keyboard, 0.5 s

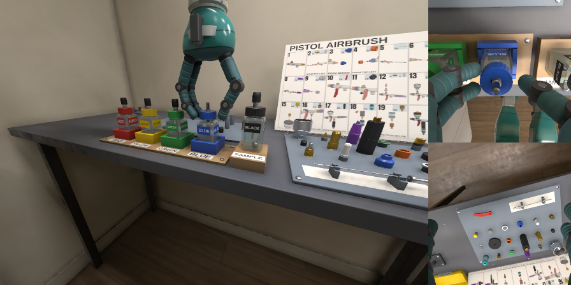R 245 -137 55, 0 100 0, -83 0 56, 126, tips 0 -75 146, 12 74 147, -12 74 147. L -10 37 275, 0 100 -1, 90 0 -43, 38, tips 0 28 145, 12 -27 146, -12 -28 147. Base. Head 34 20. Camera 122, 0 35 94, 100 0 0

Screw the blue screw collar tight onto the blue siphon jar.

L> a1 w3 q62 j1
